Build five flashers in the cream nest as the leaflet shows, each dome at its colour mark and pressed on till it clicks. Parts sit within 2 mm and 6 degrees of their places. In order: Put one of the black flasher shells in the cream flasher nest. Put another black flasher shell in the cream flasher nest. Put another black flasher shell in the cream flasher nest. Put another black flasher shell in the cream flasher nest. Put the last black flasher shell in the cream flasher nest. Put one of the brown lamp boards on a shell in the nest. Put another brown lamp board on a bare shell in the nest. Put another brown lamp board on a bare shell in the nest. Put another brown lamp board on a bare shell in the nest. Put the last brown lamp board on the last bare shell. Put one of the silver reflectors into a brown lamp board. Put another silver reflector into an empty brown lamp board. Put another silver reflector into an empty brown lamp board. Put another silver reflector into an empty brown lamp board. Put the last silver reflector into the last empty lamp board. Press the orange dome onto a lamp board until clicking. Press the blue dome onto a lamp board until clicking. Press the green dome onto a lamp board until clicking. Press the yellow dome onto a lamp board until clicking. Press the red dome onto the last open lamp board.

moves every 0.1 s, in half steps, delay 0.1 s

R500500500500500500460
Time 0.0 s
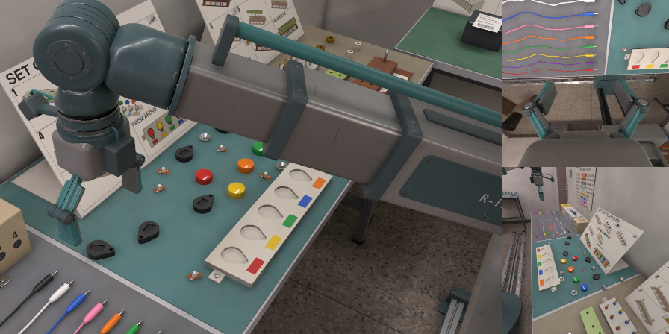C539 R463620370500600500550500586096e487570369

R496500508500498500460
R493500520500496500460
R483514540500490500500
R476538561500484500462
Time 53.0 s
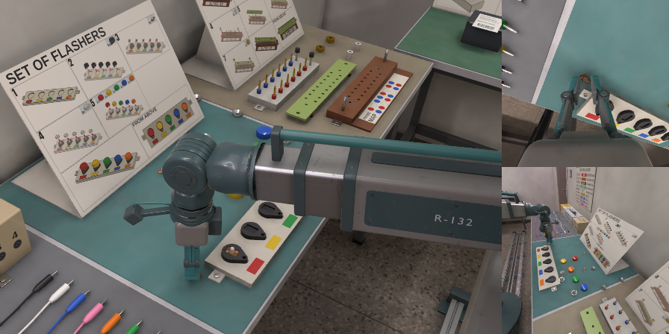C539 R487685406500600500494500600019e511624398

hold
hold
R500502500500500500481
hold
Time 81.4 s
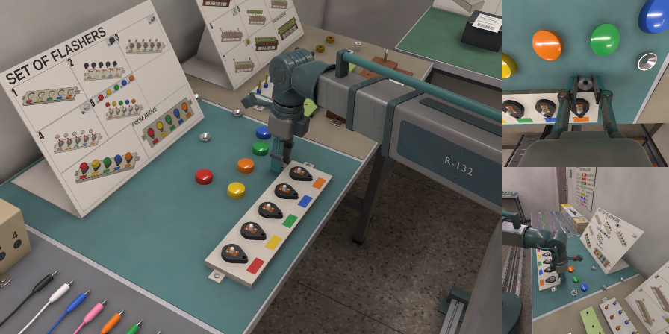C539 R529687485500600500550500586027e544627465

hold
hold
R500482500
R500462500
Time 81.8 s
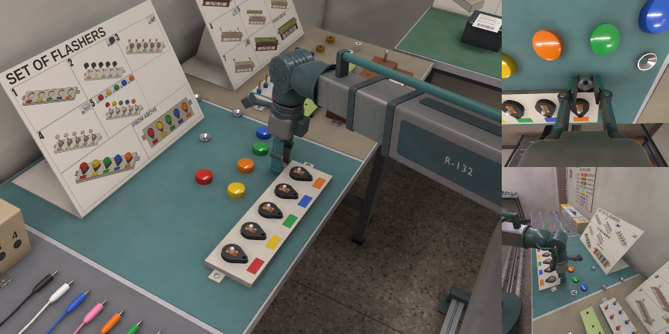C539 R529687485500600500550500586026e544627465

R500444500
R503438498
R512450489
R524466475
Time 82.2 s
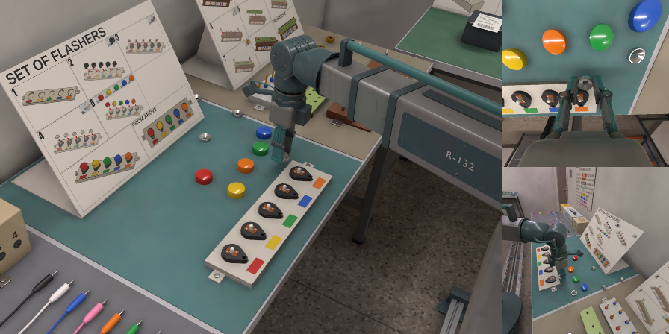C539 R529679485500600500550500586026e544621465

R538486461
R545498454
R540508457
R527512470
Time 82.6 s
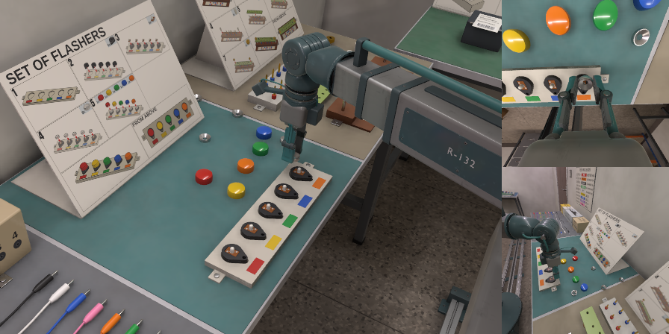C539 R535676479500600500550500586026e549617460

R514510485
hold
hold
hold
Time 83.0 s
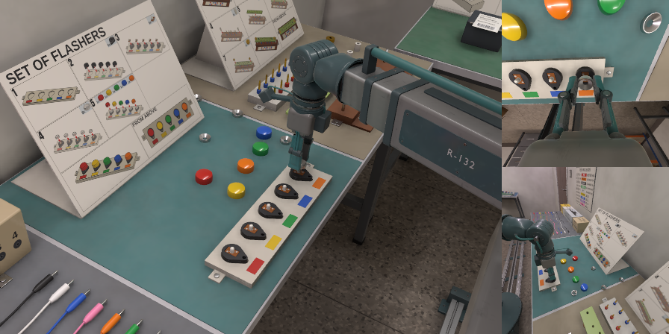C539 R537678476500600500550500586026e552619456

R500508500
R500516500
R500522500
R500522500
R500518500
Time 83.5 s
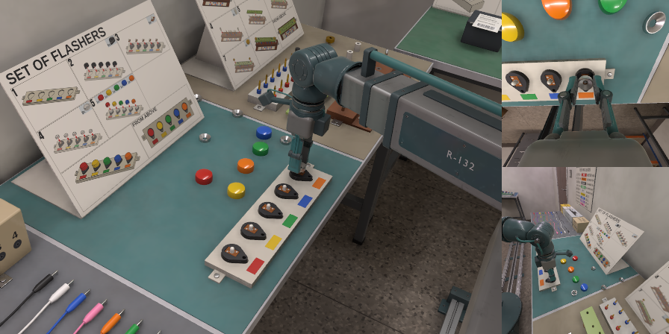C539 R537680476500600500550500586026e552620456

R500514500
hold
hold
hold
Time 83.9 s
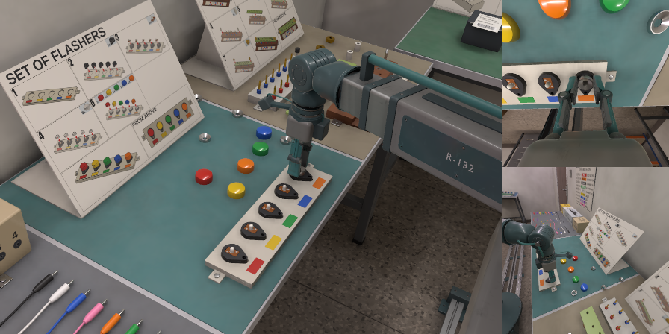C539 R537682476500600500550500586026e552622456

R500500500500500500513
hold
hold
hold
hold
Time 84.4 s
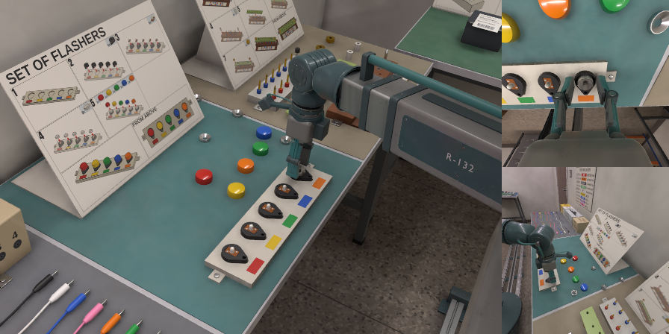C539 R537682476500600500550500586040e552622456

hold
R500488500
R500476503
R498470517
R496474535
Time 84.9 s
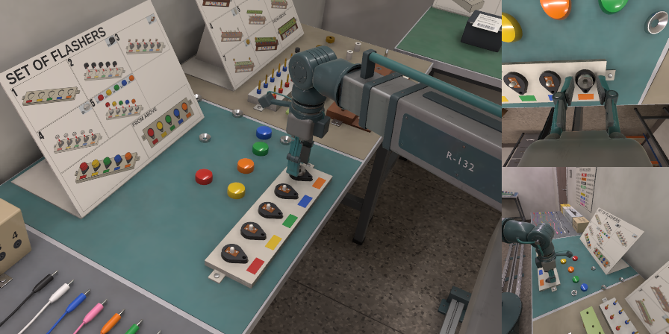C539 R537680476500600500550500586040e552621456

R492484566
R488492594
R485498616
R485502626
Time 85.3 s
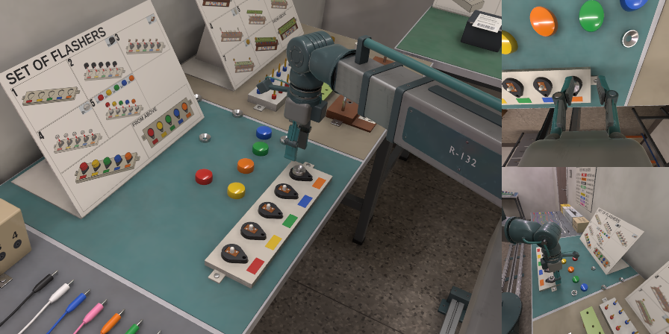C539 R536677487500600500550500586040e551619464

R487512615
R489520598
R493524568
R495522544
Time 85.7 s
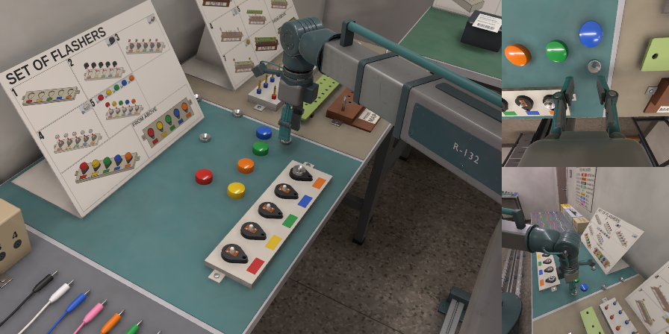C539 R534679505500600500550500586040e547620483

hold
hold
hold
hold
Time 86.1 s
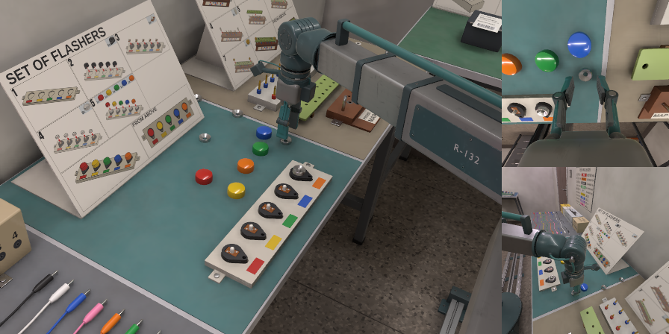C539 R533682509500600500550500586040e546622488

R500510500
R500520500
R500528500
R500530500
R500524500
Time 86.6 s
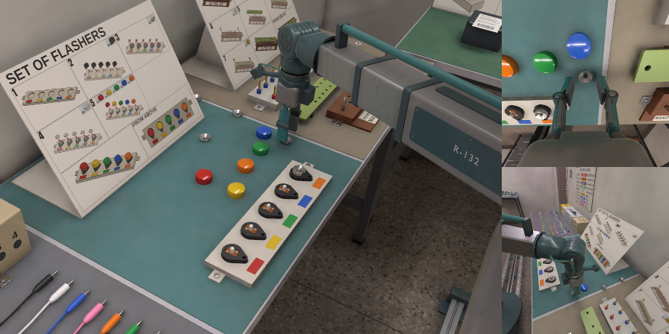C539 R533684509500600500550500586040e546624488

R498516501
R500510500
R500504500
hold
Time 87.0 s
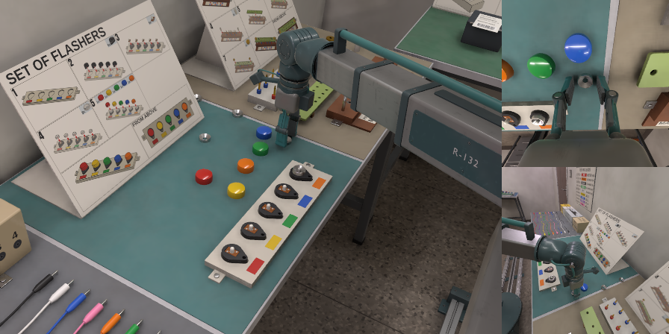C539 R533687509500600500550500586040e546627488

R500500500500500500476
hold
hold
hold
hold
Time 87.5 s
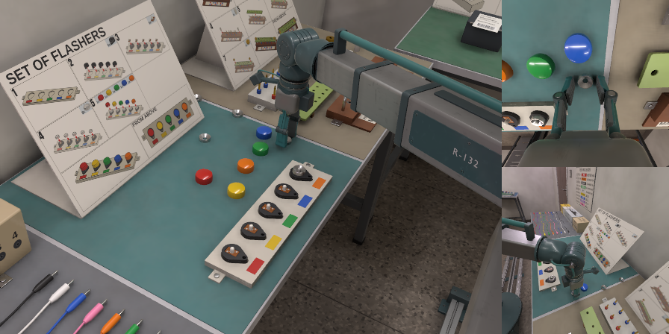C539 R533687509500600500550500586034e546627488

hold
hold
hold
hold
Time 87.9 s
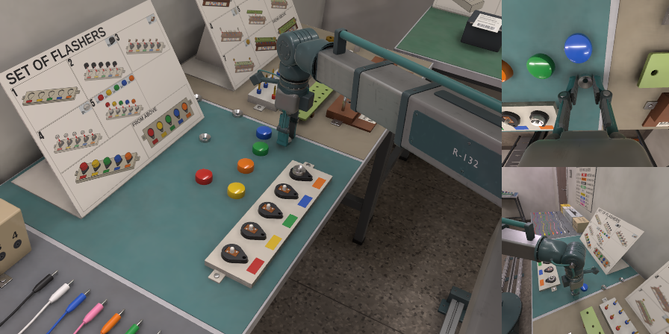C539 R533687509500600500550500586026e546627488

hold
R500482500
R500462497
R498444481
R497438460
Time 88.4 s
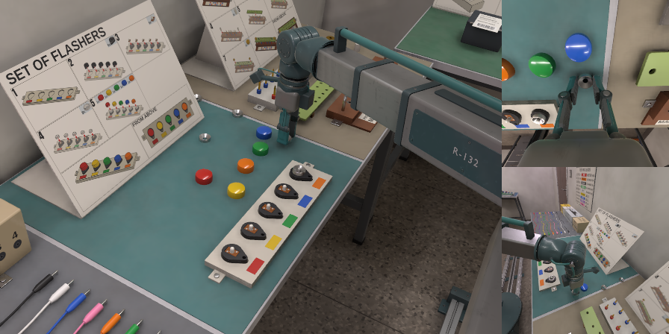C539 R533685509500600500550500586026e546625488

R493448425
R492464396
R491482372
R490492360
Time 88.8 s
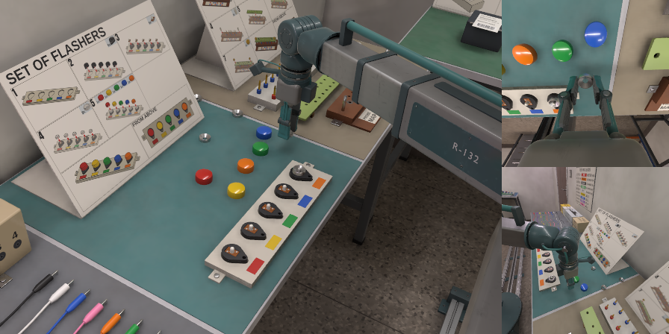C539 R533677500500600500550500586026e546618478

R489498356
R490500357
R491504372
R492506393
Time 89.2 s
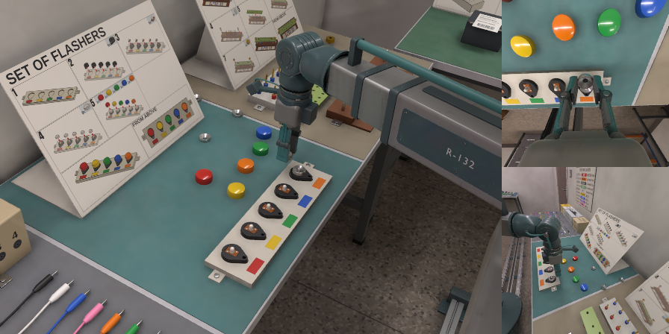C539 R531676477500600501550499586026e546617457

R493510425
R497512452
R498510477
hold
